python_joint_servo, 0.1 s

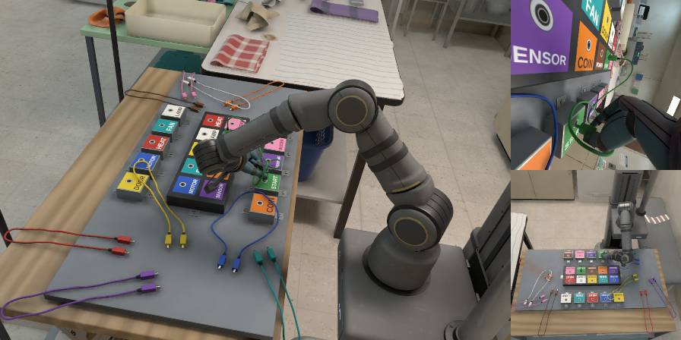R joints 28 40 26 93 117 -97 -102, 388 -194 85, -76 -17 -63, 22 -98 0, 2, tips 13 30 104, 13 50 105, 5 38 52. Torso joints 525. Base. Camera 348 648 780, 6 -77 -63, -99 -15 9
arm.servo_j([0.490, 0.694, 0.459, 1.622, 2.034, -1.698, -1.784])
arm.gripper.move(0.002)
arm.move_thumb(0.013, 0.030, 0.104)
arm.move_index(0.013, 0.050, 0.105)
arm.move_middle(0.005, 0.038, 0.052)
torso.move(0.525)
base.move(0.000, 0.000, 0.000)

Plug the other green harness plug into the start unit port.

arm.servo_j([0.494, 0.694, 0.456, 1.621, 2.030, -1.693, -1.788])
arm.gripper.move(0.000)
arm.move_thumb(0.013, 0.041, 0.100)
arm.move_index(0.015, 0.039, 0.101)
